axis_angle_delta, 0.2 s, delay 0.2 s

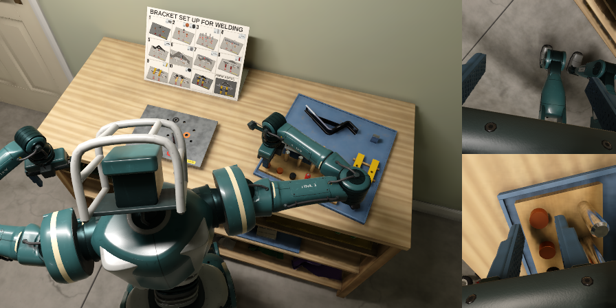R 273 -416 64, 0 0 -100, 71 -70 0, 35. L 347 270 156, 0 0 -100, 0 -100 0, 110. Base. Camera -363 -70 1200, 52 -17 -84, -29 -96 1

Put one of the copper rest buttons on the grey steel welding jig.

right position: 0.0 -0.1 -2.8; rotation: -0.10 -0.99 -0.12 0.2; gripper: 3.5
left position: 0.0 0.0 0.0
